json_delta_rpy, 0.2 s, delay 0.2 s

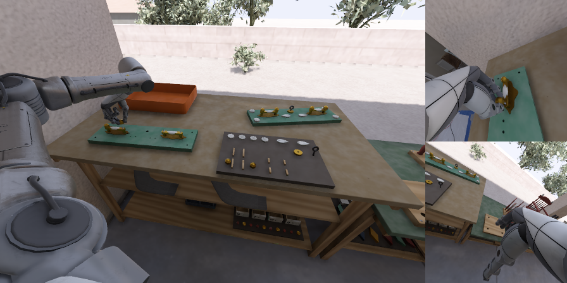R 501 -450 255, 0 0 -100, 100 0 0, 104, tips 9 -10 133, 25 112 135, 7 113 135, -11 113 131. L 484 710 90, 0 -1 -100, 73 -69 0, 11, tips 16 -34 134, 26 -62 136, 7 -61 135, -11 -47 60. Base. Head 29 39. Camera 129 44 483, 68 38 -63, 49 -87 0

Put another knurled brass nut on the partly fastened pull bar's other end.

{"left": {"position": {"x": 0.1, "y": -0.4, "z": -3.0}, "grip": 0.00, "middle": {"middle_x": 0.2, "middle_y": -0.1, "middle_z": 0.9}}}
